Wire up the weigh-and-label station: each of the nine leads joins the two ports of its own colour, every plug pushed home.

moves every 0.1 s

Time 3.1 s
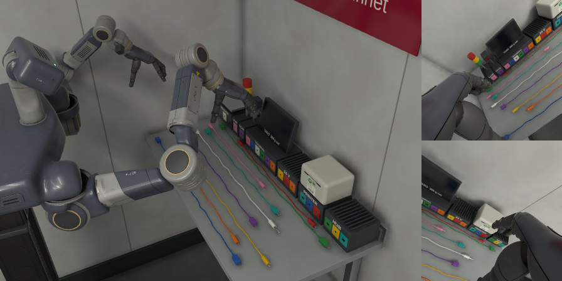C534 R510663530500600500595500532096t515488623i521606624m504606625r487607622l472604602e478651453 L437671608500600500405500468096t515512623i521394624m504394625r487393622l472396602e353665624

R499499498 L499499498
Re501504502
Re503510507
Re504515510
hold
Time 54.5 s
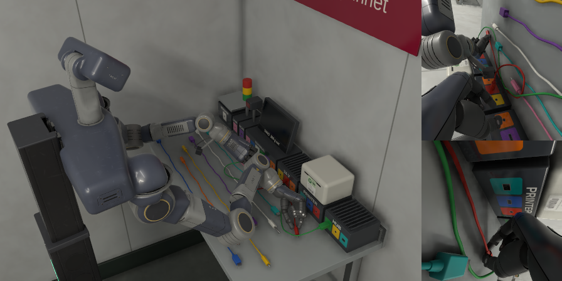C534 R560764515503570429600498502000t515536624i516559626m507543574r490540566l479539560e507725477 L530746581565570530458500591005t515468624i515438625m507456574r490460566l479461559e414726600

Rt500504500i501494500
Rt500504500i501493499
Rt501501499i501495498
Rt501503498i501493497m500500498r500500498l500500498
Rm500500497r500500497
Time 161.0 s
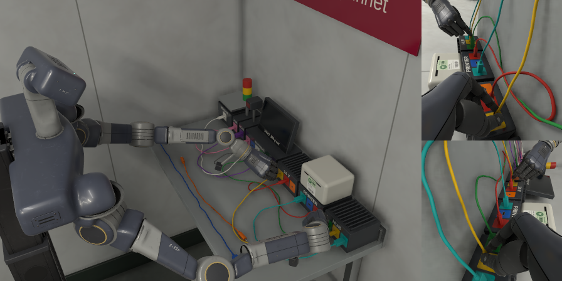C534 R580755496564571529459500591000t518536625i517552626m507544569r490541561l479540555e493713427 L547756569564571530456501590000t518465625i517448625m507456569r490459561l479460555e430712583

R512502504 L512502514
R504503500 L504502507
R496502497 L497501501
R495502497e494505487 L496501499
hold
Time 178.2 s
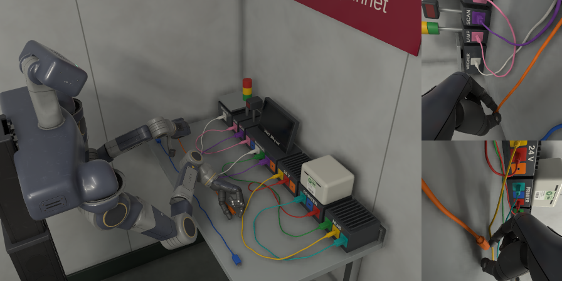C534 R510764530517571431597498522011t515529624i515565626m506544574r490540566l478539560e465733482 L455752637471571565409500459000t515463624i516445626m507456568r490459561l479460555e374741582

R499501502500487500500
R499501504500485500500t505500500
R498500504501486500500
R497500506501489500500t505502500
R494501511t505503500
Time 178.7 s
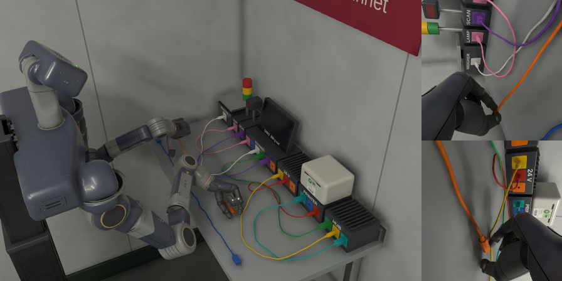C534 R510764533532571437590498544012t515527624i515565626m506544574r490540566l478539560e464736476 L455752636471571565409500459000t515463624i516445626m507456568r490459561l479460555e374741582

R491501515
R490500517501499500500
R491501516
R492501513t505501500
R494501508
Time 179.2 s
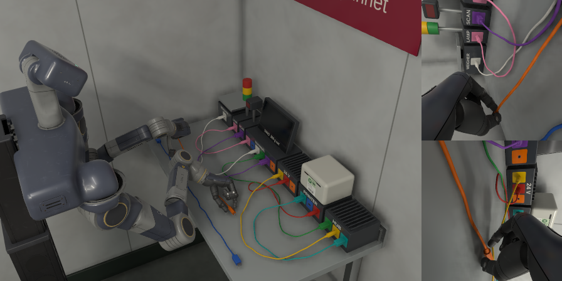C534 R505764541533571437589498545010t515530624i515565626m506544574r490540566l478539560e464733483 L455752637471571565409500459000t515463624i516445626m507456568r490459561l479460555e374741582

R497501504
hold
hold
Rt504502500i501497500
Rt501505500i500494500
hold
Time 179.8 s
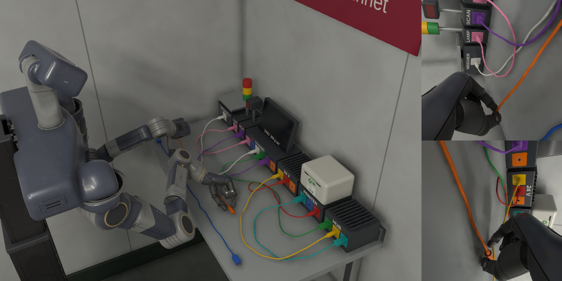C534 R505764542533571437589498545008t514530624i515563626m506544574r490540566l478539560e463733484 L455752636471571565409500459000t515463624i516445626m507456568r490459561l479460555e374741582

Ri501494500
R500500499t501505500i501493500
Ri501492499
Rt500504500i501491499
Rt500505500
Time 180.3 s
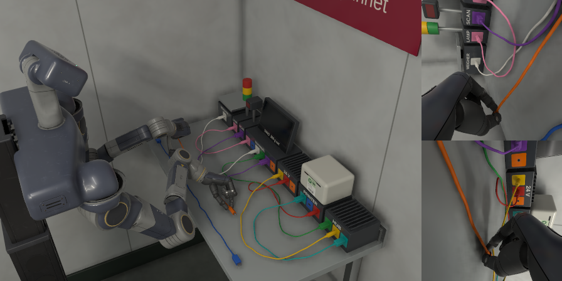C534 R505764543533571438589498545000t515536625i516556626m506544574r490540566l478539560e463733484 L455752637471571565409500459000t515463624i516445626m507456568r490459561l479460555e374741582

Rt501503499i501494498
Rt501505498i501494497m500500497r500500498l500500498
Ri501494498r500500497
Ri501495498m500500497l501500497
Ri501494498m500500497r500500497
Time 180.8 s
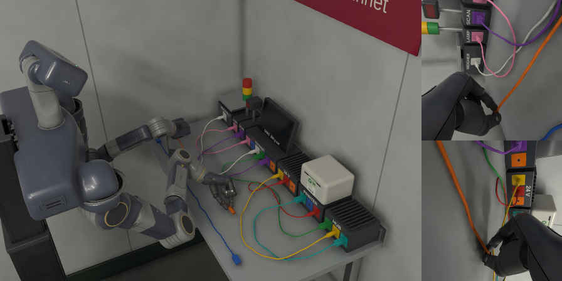C534 R505764543533571438589498545000t515537624i516555626m506544571r490540563l478539557e463733484 L455752637471571565409500459000t515463624i516445626m507456568r490459561l479460555e374741582

hold
Rm500500498r500501498l500501498
hold
hold
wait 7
R498492500
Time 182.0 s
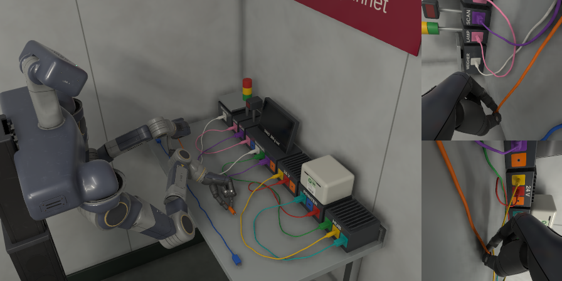C534 R505764543533571438589498545000t515537624i516555626m506544569r490541561l479540555e463733484 L455752637471571565409500459000t515463624i516445626m507456568r490459561l479460555e374741582

R497484502e506493505
R497480504
R497482503
R498489501
hold
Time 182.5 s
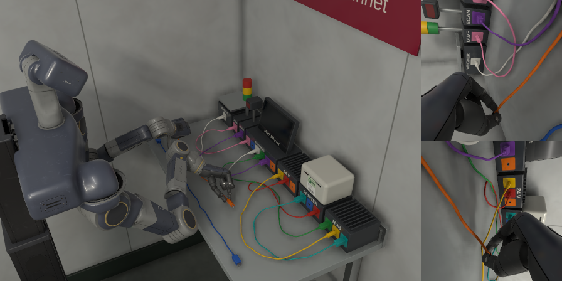C534 R504756544533571438589498545000t515537624i516555626m506544569r490541561l479540555e465730486 L455752637471571565409500459000t515463624i516445626m507456568r490459561l479460555e374741582

R500499499
hold
hold
hold
R500499499
hold
hold
R500499498
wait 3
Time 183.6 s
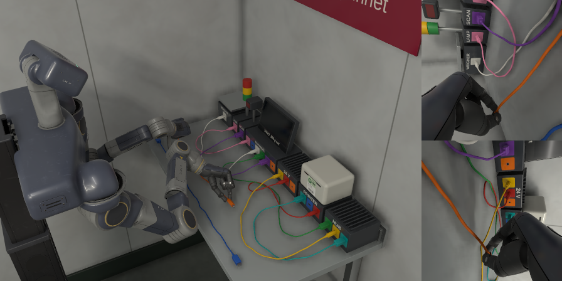C534 R504756544533571438589498545000t515537624i516555626m506544569r490541561l479540555e466730487 L455752637471571565409500459000t515463624i516445626m507456568r490459561l479460555e374741582

R498495500500496500500 L505498494500504500500
R498490501500491500500 L512498488500509500500
R500486501500486500500 L521498480500515500500
R504485501499482500500 L528497473500519500500
R512489500499478500500 L533496469500523500500
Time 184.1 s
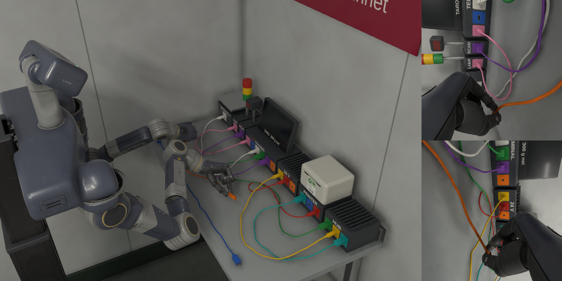C534 R506750546547570447575499566000t515537624i516555626m506544569r490541561l479540555e467731481 L466751627488571569401499483000t515463624i516445626m507456568r490459561l479460555e375741582

R520493498500476500500 L536496468500525499500e504493513
R524496497500476500500 L538497467500525499500e506490517
R525497498500476500500 L538497467500525500500e510487519
R526498498500475500500 L539496467500526500500e513485521
R526498497500475500500 L540496466500526499500e518483522
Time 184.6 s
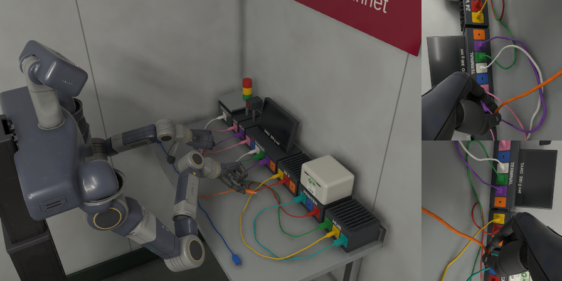C534 R520749546566570473538500593000t515537624i516555626m506544569r490541561l479540555e471735464 L489750609522571567405499531000t515463624i516445626m507456568r490459561l479460555e379735591

R527497497500475500500 L542496464500525499500e523480523
R527497498500475500500 L544496463500525499500
R527497498500475500500e515488473 L546496463500525500500
R527498497500475500500e520482474 L547495462499525500500
R528498497500475501500 L547496462499525499500
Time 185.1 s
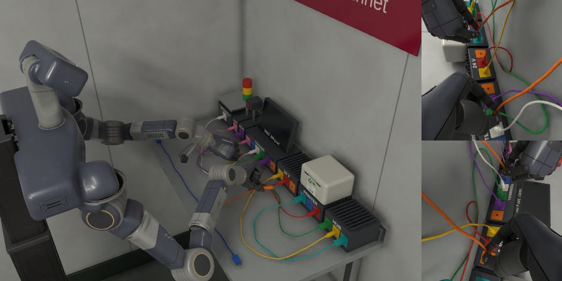C534 R535748547571570506492500600000t515537624i516555626m506544569r490541561l479540555e477731449 L515748588550571550430500571000t515463624i516445626m507456568r490459561l479460555e396721602

R528500498500476501500 L546499465500524499500
R527508502501479500500 L541507478500522500500
R525517505501482500500 L534515492500518500500
R519518506500487500500 L523517502499513499500
R512514505500492500500 L513516505499509499500
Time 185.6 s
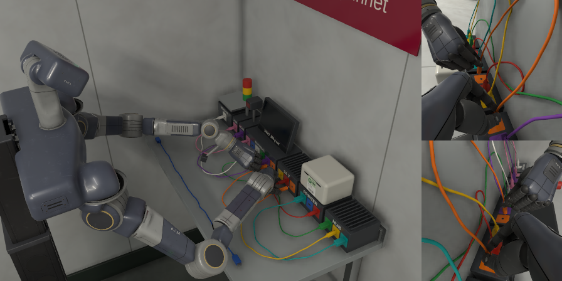C534 R549755549565571528461500592000t515537624i516555626m506544569r490541561l479540555e486721446 L534754580563571531456500590000t515463624i516445626m507456568r490459561l479460555e415712600

R504508503 L505509503
L500502500500501499500
hold
R498499500500499500500
hold
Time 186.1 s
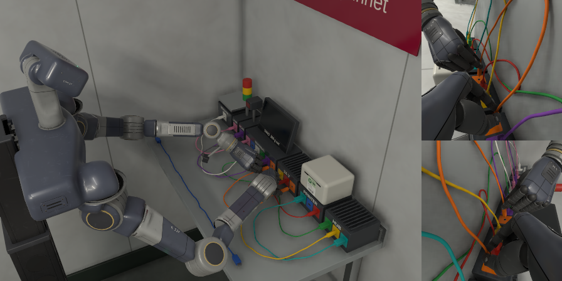C534 R549756550564571530458500591000t515537624i516555626m506544569r490541561l479540555e487721448 L535756581564571529459500591000t515463624i516445626m507456568r490459561l479460555e417713597

hold
hold
R499499499
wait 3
R499499502500502499500 L499499500501499499500
R500499504501503498500 L501499500501499498500
